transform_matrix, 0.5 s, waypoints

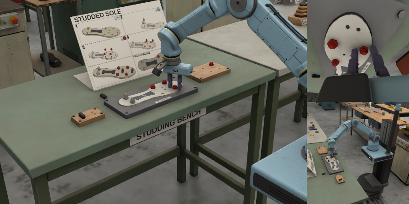R 671 97 918, 0 0 -100, -89 -45 0, 26. Base. Camera -480 1065 1608, 71 -54 -45, -62 -79 -3
matrix: 0.448 -0.894 0.002 0.671 -0.894 -0.448 0.001 0.097 0.000 -0.002 -1.000 0.918; gripper: 0.026
base: 0.000 0.000 0.000

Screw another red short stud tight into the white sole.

matrix: 1.000 0.013 0.007 0.661 0.013 -1.000 -0.002 0.103 0.007 0.002 -1.000 0.918
